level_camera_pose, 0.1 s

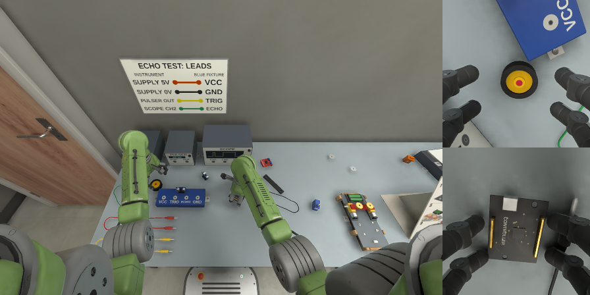R 82 783 331, 0 100 0, 38 0 92, 55, tips 19 -35 146, 18 35 147, -18 35 147, -18 -36 147. L -297 700 375, 0 100 0, -50 0 -87, 67, tips 19 42 146, 18 -41 147, -18 -42 147, -18 42 147. Base. Head 0 52. Camera 1598, 0 79 62, 100 0 0
R520696333500600500538500592055t500500500i500500500m500500500r500500500 L426675344500600500450500413067t500500500i500500500m500500500r500500500 B500500500 E500500

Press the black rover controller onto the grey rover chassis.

Ri500501500
